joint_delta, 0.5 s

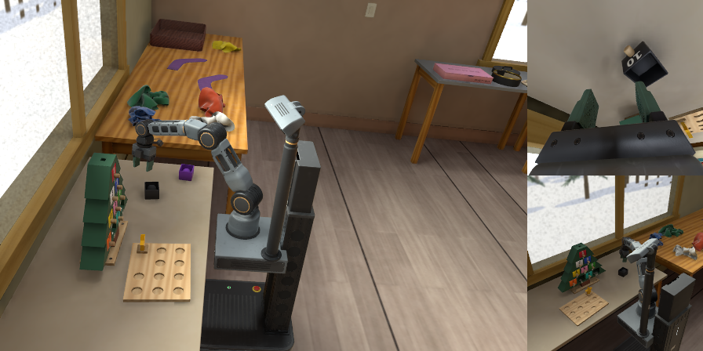R joints 26 31 76 8 73 -92, 543 -206 130, 5 11 -99, -90 44 0, 60. Torso joints 393. Base. Camera 221 1678 1261, -11 -85 -51, -99 5 13

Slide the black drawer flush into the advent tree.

R532541450521551249492 B500500500
